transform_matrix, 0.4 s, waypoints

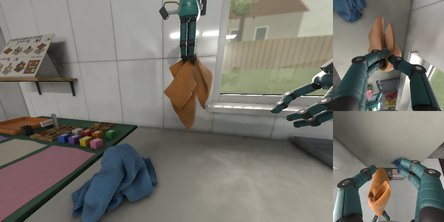R 539 -202 1002, 6 65 -76, -100 0 -8, 52, tips 0 -35 146, 12 34 147, -12 34 147. L 591 57 1154, 25 0 -97, 97 0 25, 0, tips 0 6 142, 12 -5 144, -12 -9 145. Base. Head 15 15. Camera 199 24 1080, 93 25 -26, 26 -97 0
right matrix: 0.048 -0.997 0.058 0.539 -0.761 0.001 0.649 -0.202 -0.648 -0.075 -0.758 1.002; gripper: 0.052; thumb: 0.000 -0.035 0.146; index: 0.012 0.034 0.147; middle: -0.012 0.034 0.147
left matrix: 0.000 0.967 0.254 0.591 1.000 -0.002 0.004 0.057 0.005 0.254 -0.967 1.154; gripper: 0.000; thumb: 0.000 0.006 0.142; index: 0.012 -0.005 0.144; middle: -0.012 -0.009 0.145
base: 0.000 0.000 0.000
head: 0.263 0.262

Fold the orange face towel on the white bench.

right matrix: 0.054 -0.996 0.066 0.539 -0.762 0.001 0.648 -0.202 -0.645 -0.085 -0.759 1.008
left matrix: 0.000 0.964 0.265 0.590 1.000 0.000 0.002 0.057 0.002 0.265 -0.964 1.161; thumb: 0.000 -0.011 0.132; index: 0.012 0.007 0.138; middle: -0.012 0.008 0.137
head: 0.264 0.265
